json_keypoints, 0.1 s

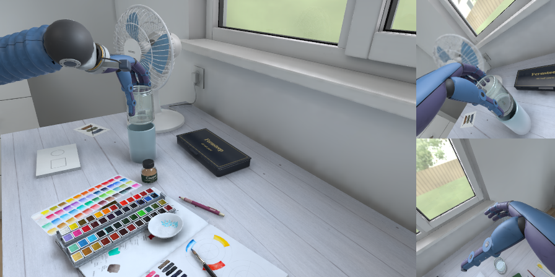R 662 -103 469, 70 55 -45, 62 -79 0, 116, tips 15 -27 139, 23 111 142, 6 111 142, -11 111 137. L 757 530 178, 35 13 -93, -68 -64 -35, 73, tips 14 3 144, 23 -85 142, 6 -84 142, -10 -79 137. Camera 516 -170 421, 50 75 -44, 84 -54 2
{"right": {"points": [577.9, -169.4, 522.7, 619.9, -49.5, 468.9, 704.3, -156.4, 468.9], "thumb": [15.0, -27.0, 138.7], "index": [23.0, 110.7, 142.2], "middle": [6.1, 110.9, 142.1], "ring": [-10.6, 111.5, 137.5]}, "left": {"points": [715.7, 514.5, 289.0, 725.8, 500.6, 161.5, 789.2, 560.0, 193.7], "thumb": [14.5, 3.0, 143.6], "index": [23.3, -85.1, 142.5], "middle": [5.8, -84.1, 141.9], "ring": [-10.3, -79.5, 137.4]}}

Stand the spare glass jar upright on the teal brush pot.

{"right": {"points": [578.2, -169.2, 522.4, 620.3, -49.3, 468.7, 704.7, -156.3, 468.7]}, "left": {"points": [714.7, 516.9, 286.4, 729.9, 508.0, 161.6, 782.7, 557.6, 188.4], "thumb": [15.3, -10.4, 146.0], "index": [22.4, -73.2, 141.2], "middle": [5.8, -78.1, 140.3], "ring": [-10.4, -79.3, 137.4]}}
